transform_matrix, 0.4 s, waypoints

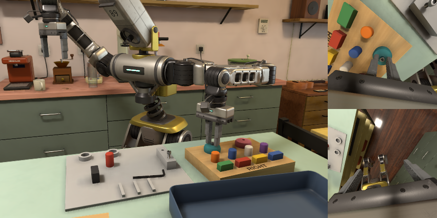R 358 -186 324, 0 0 -100, 0 -100 0, 110. L 235 438 73, 0 -1 -100, -17 -99 1, 21. Base. Camera 1003 766 408, -80 -54 -27, -56 83 1
right matrix: 1.000 0.000 0.000 0.358 0.000 -1.000 0.001 -0.186 0.000 -0.001 -1.000 0.324; gripper: 0.110
left matrix: 0.986 -0.167 -0.001 0.235 -0.167 -0.986 -0.006 0.438 0.000 0.006 -1.000 0.073; gripper: 0.021
base: 0.000 0.000 0.000

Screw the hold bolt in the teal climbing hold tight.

right matrix: 1.000 0.000 0.000 0.358 0.000 -1.000 0.001 -0.186 0.000 -0.001 -1.000 0.323
left matrix: 0.764 0.645 0.001 0.235 0.645 -0.764 0.001 0.438 0.001 0.000 -1.000 0.073
